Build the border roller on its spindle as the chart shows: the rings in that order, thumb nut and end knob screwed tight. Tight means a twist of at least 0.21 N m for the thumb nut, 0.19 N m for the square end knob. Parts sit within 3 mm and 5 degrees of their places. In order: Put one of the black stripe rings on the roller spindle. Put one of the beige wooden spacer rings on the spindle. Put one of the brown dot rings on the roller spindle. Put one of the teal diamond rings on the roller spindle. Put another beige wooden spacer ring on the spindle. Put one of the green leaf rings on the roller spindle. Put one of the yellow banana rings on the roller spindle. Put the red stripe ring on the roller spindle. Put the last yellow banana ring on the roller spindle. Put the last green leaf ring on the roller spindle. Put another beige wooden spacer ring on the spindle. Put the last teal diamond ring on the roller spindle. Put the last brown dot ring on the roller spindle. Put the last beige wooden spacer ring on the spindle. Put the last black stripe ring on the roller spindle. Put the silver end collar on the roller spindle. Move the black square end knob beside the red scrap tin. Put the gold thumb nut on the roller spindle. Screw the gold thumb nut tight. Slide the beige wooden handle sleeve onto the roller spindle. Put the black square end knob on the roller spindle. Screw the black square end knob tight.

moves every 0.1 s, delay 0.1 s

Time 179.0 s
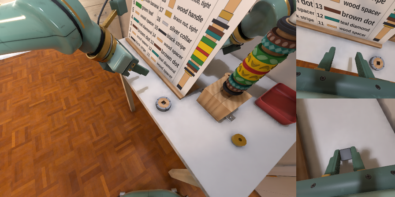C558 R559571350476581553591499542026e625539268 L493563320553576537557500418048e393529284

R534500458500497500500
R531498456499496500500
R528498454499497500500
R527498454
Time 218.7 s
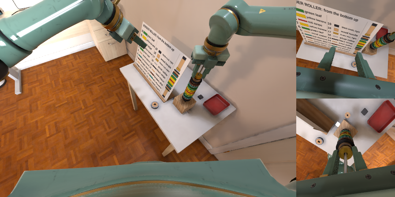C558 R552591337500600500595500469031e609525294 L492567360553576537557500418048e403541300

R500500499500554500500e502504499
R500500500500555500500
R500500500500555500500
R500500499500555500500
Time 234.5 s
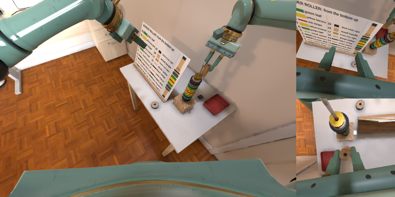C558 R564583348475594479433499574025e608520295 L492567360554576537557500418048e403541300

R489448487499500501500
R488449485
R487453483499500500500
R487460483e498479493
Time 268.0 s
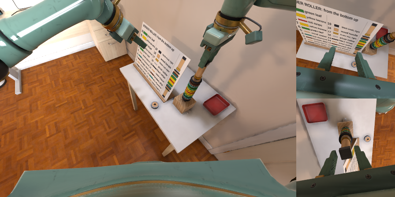C558 R552573337500600500425500434042e609518293 L492567360553576537557500418048e403541300

R500499499500457500500
R499499499500447500500
R499500499500445500500
R500499500501445500500e499492498
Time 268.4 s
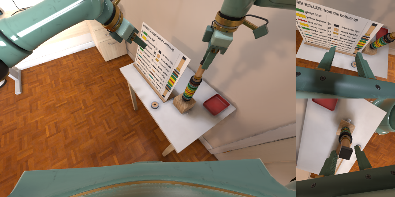C558 R552573337500600500487500401042e609517293 L492567360553576537557500418048e403541300

R501499500501445500500
R500499499500445500500
R500500499500445500500
R500500500500445500500
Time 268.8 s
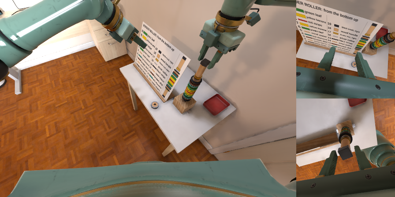C558 R552573337500600500564500423042e609514292 L492567360553576537557500418048e403541300

R500499500500445500500
R500499499500445500500
R500500499501445500500e499493498
R500499499501445500500
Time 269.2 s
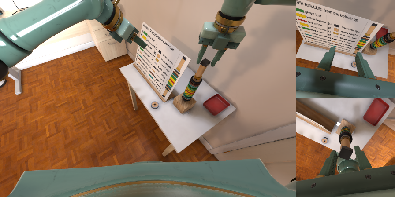C558 R552573337500600501600500506042e608511291 L492567360553576537557500418048e403541300

R500499499500445500500
R500499500500445500500
R500500500500445500500
R500500499500445500500
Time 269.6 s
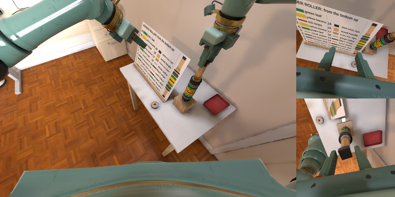C558 R552573337500600500571500570042e608510291 L492567360553576537557500418048e403541300

R500499499500445500500
R500499500500445500500
R500499500500445500500e498494499
R500499499500446500500
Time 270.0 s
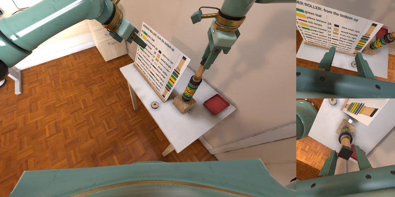C558 R552573337500600500496500600042e607508291 L492567360553576537557500418048e403541300

R500499499500448500500
R500500500500459500500
R500500500500472500460
R500499499500486500460
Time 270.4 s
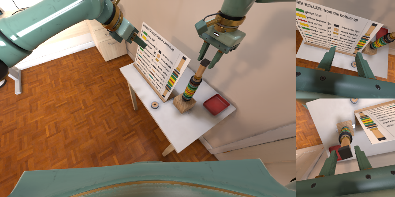C558 R552573337500600500437500578026e607507291 L492567360553576537557500418048e403541300

R500499499500496500470
hold
R500499499500504500500
R500499499500523500500
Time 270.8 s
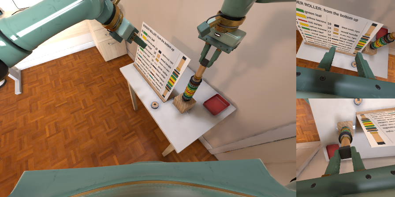C558 R552573337500600500438500578025e607507291 L492567360553576537557500418048e403541300

R500499499500544500500
R500499499500553500500
R500499499500555500500e500500500
R500499499500555500500
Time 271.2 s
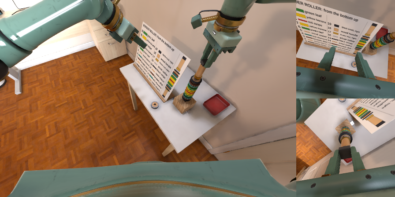C558 R552573337500600500516500599025e607508291 L492567360553576537557500418048e403541300

R499499499500555500500
R500499500500555500500
R500499500500555500500
R500499499500555500500
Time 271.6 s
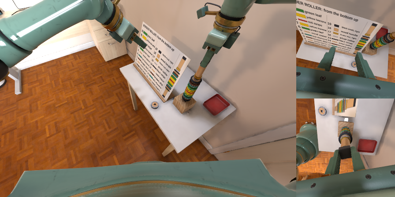C558 R552573337500600500583500555025e608510291 L492567360553576537557500418048e403541300

R500499499500555500500
R500499499500555500500
R500499500500555500500e500500500
R499499499500555500500
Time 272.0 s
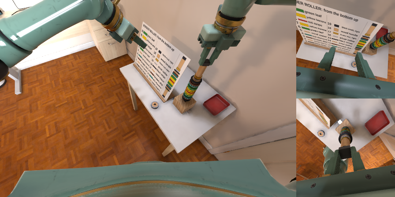C558 R552573337500600500599500486025e608511291 L492567360553576537557500418048e403541300

R499499499500555500500
R500499499500555500500
R500499500500555500500
R500499500500555500500
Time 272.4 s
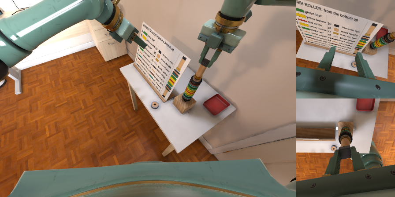C558 R552573337500600500557500418025e608513292 L492567360553576537557500418048e403541300

R500499499500555500500
R500499499500555500500
R500499499500555500500
R500499499500555500500
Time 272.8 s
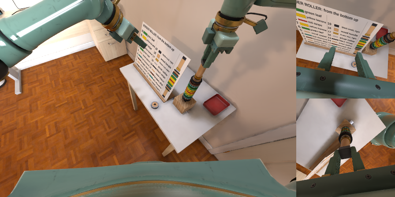C558 R552573337500600500478500402025e609516292 L492567360553576537557500418048e403541300

R500499499500553500500e501503500
R500499499500542500500
R500499499500527500500
R500499500500514500500
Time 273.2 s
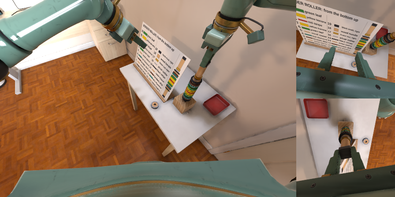C558 R552573337500600500424500435025e609518293 L492567360553576537557500418048e403541300

hold
hold
hold
R500499499500500500517
hold
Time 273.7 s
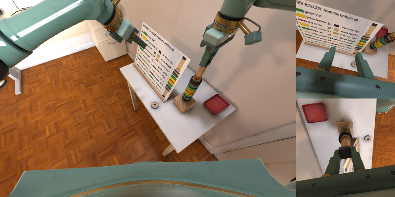C558 R552573337500600500423500436025e609518293 L492567360553576537557500418048e403541300

hold
hold
R500500499500489500500
R500500499501470500500
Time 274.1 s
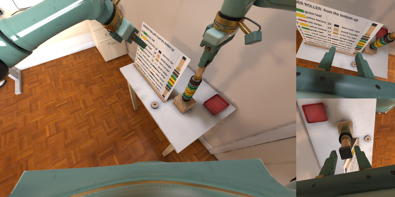C558 R552573337500600500424500435042e609518293 L492567360553576537557500418048e403541300

R500500499501457500500
R500499499500453500500
R500499500500452500500
R500499500500452500500
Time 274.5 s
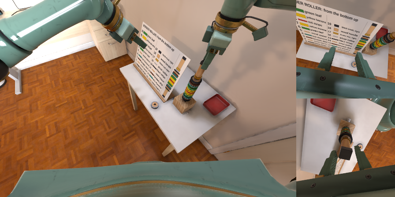C558 R552573337500600501477500403042e609516292 L492567360553576537557500418048e403541300

R500500499500453499500e498492499
R500500499500453500500
R500499500500459500500
R500499500500470500500
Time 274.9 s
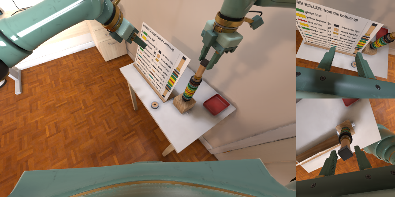C558 R552573337500600500545500411042e609514292 L492567360553576537557500418048e403541300

R500499499501483500460
R500499499501493500460
R500499500500499500473
R500499500
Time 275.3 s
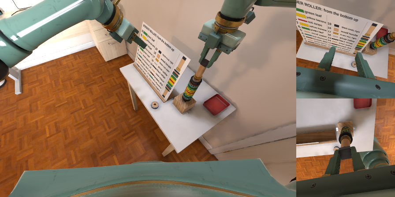C558 R552573337500600500564500423025e609514292 L492567360553576537557500418048e403541300

R500499499500510500500
R500499499500527500500
R500499499500539500500
R500499499500543500500
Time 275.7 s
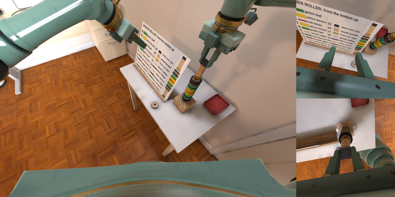C558 R552573337500600501542501409025e609515292 L492567360553576537557500418048e403541300

R500499499500544500500
R500499500500544500500e499501501
R500499500500538500500
R500499499500528500500
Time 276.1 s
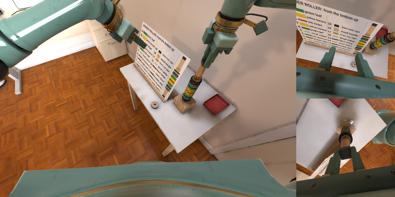C558 R552573337500600501479501402025e609516292 L492567360553576537557500418048e403541300

R500499499500517500500
hold
hold
hold
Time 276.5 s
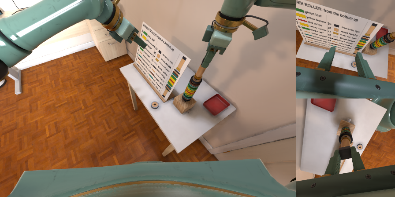C558 R552573337500600501460501408025e609516292 L492567360553576537557500418048e403541300

R500499499500501500517
hold
hold
hold
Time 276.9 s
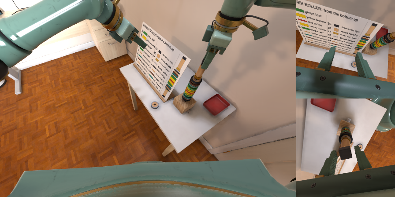C558 R552573337500600501460501409042e609516292 L492567360553576537557500418048e403541300

R500497500
R500491499
R499484497
R498477495
R497473489
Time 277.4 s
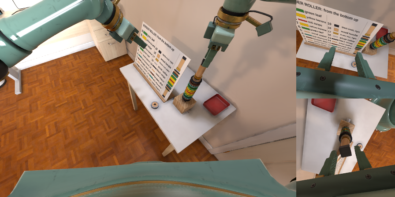C558 R552568336500600501460501409042e609513291 L492567360553576537557500418048e403541300

R495473481
R493477473
R491484467
R491491467
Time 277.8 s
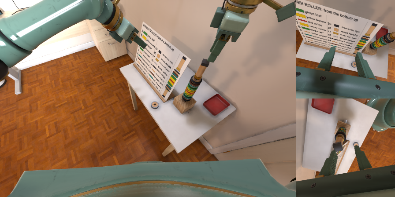C558 R549558327500600501460501409042e611509288 L492567360553576537557500418048e403541300

R492496470
R494498476
R496499482
R497499489
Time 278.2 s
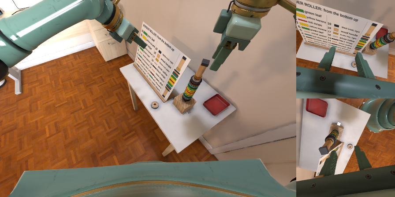C558 R546556315500600501460501409042e612509286 L492567360553576537557500418048e403541300

hold
hold
hold
hold
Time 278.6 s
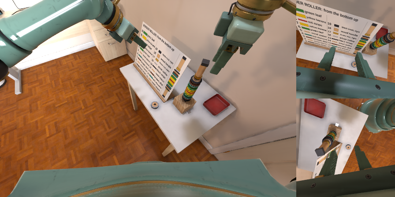C558 R546556314500600501460501409042e612509286 L492567360553576537557500418048e403541300

hold
hold
hold
hold
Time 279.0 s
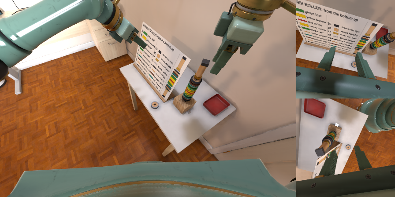C558 R546556314500600501460501409042e612509286 L492567360553576537557500418048e403541300

hold
hold
hold
hold
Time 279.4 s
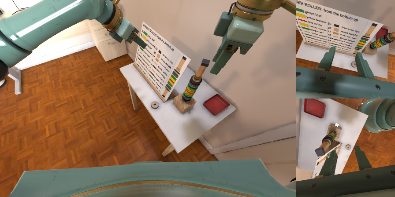C558 R546556314500600501460501409042e612509286 L492567360553576537557500418048e403541300

done
